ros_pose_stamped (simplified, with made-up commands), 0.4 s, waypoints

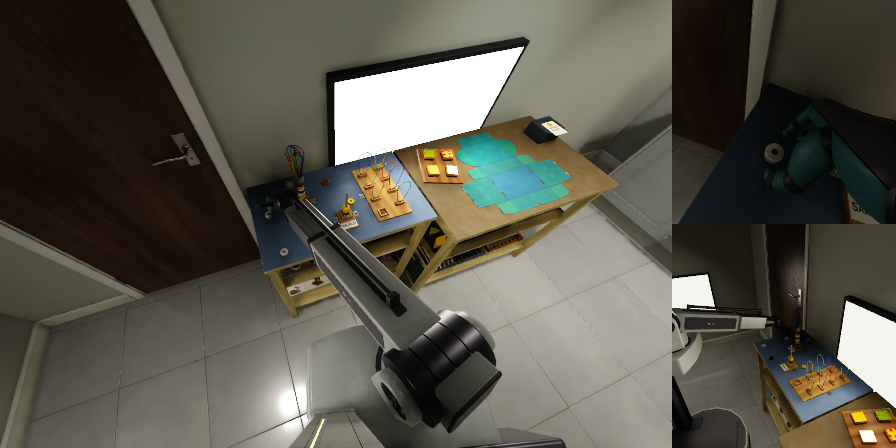R 669 395 33, -7 34 -94, 98 18 -1, 30, tips 15 14 122, 15 82 123, 6 36 86, -8 32 78, -18 32 70. Base. Camera 24 167 892, 55 -4 -84, -8 -100 0
pose: {position: {x: 0.6694, y: 0.3945, z: 0.0331}, orientation: {x: -0.630, y: -0.756, z: -0.109, w: 0.137}}
gripper: {position: 0.0296}
thumb: {thumb_x: 0.0153, thumb_y: 0.0143, thumb_z: 0.1217}
index: {index_x: 0.0149, index_y: 0.0817, index_z: 0.1231}
middle: {middle_x: 0.0061, middle_y: 0.0359, middle_z: 0.0864}
ring: {ring_x: -0.0084, ring_y: 0.0317, ring_z: 0.0781}
little: {little_x: -0.0183, little_y: 0.0319, little_z: 0.0704}
base: {forward: 0.0000, left: 0.0000, turn_left: 0.000}

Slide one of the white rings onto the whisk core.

pose: {position: {x: 0.6717, y: 0.3990, z: 0.0150}, orientation: {x: -0.633, y: -0.754, z: -0.112, w: 0.133}}
gripper: {position: 0.0133}
thumb: {thumb_x: 0.0154, thumb_y: 0.0251, thumb_z: 0.1217}
index: {index_x: 0.0150, index_y: 0.0699, index_z: 0.1231}
middle: {middle_x: 0.0060, middle_y: 0.0360, middle_z: 0.0866}
ring: {ring_x: -0.0086, ring_y: 0.0312, ring_z: 0.0772}
little: {little_x: -0.0181, little_y: 0.0321, little_z: 0.0708}
base: {forward: 0.0000, left: -0.0001, turn_left: 0.000}
